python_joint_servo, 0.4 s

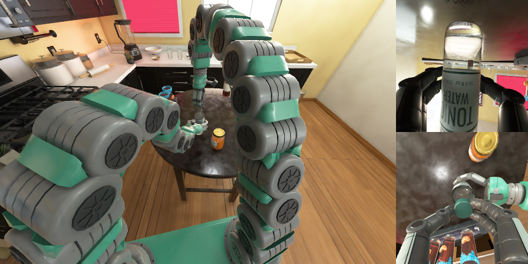R joints -10 9 2 13 -4 33 -141, 620 -148 218, 0 0 -100, -86 51 0, 21, tips 0 -19 145, 12 20 145, -12 19 146. L joints -32 7 -3 35 1 -17 -85, 629 -151 76, 80 -50 -34, 53 85 0, 40, tips 0 28 144, 12 -31 146, -12 -27 146. Camera 30 -16 590, 70 -14 -70, -20 -98 0
right.servo_j([-0.180, 0.162, 0.039, 0.229, -0.072, 0.581, -2.469])
right.gripper.move(0.021)
right.move_thumb(0.000, -0.019, 0.145)
right.move_index(0.012, 0.020, 0.145)
right.move_middle(-0.012, 0.019, 0.146)
left.servo_j([-0.565, 0.128, -0.048, 0.613, 0.013, -0.305, -1.483])
left.gripper.move(0.040)
left.move_thumb(0.000, 0.028, 0.144)
left.move_index(0.012, -0.031, 0.146)
left.move_middle(-0.012, -0.027, 0.146)

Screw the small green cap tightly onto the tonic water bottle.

right.servo_j([-0.144, 0.161, 0.018, 0.232, -0.034, 0.577, -2.089])
right.gripper.move(0.006)
right.move_thumb(0.000, 0.012, 0.129)
right.move_index(0.012, -0.006, 0.134)
right.move_middle(-0.012, -0.006, 0.135)
left.servo_j([-0.564, 0.127, -0.047, 0.613, 0.012, -0.305, -1.483])
left.gripper.move(0.025)
left.move_thumb(0.000, -0.002, 0.132)
left.move_index(0.012, -0.004, 0.137)
left.move_middle(-0.012, -0.001, 0.136)
